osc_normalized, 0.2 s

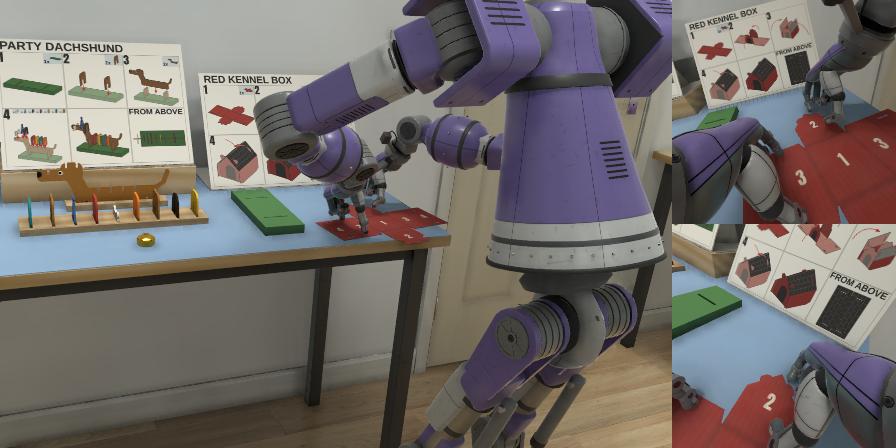R 562 -57 13, -18 26 -95, 98 7 -17, 36, tips 15 11 112, 15 82 114, 6 43 74, -10 40 66. L 466 42 15, 1 -35 -94, -100 -2 0, 50, tips 16 -2 124, 15 -89 125, 6 -44 71, -10 -40 63. Base. Camera -802 951 578, 78 -53 -34, -53 -84 9

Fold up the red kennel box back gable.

[-0.003, 0.003, -0.016, 0.000, 0.000, 0.000, 0.25, 0.000, 0.000, 0.000, 0.000, 0.000, 0.000, 0.000, 0.000, 0.000, 0.000, 0.000, 0.000, -0.002, 0.002, 0.008, 0.000, 0.000, 0.000, 0.27, -0.001, 0.026, -0.005, -0.001, -0.024, -0.005, 0.000, 0.000, -0.012, 0.000, 0.000, -0.008, 0.000, 0.000, 0.000]
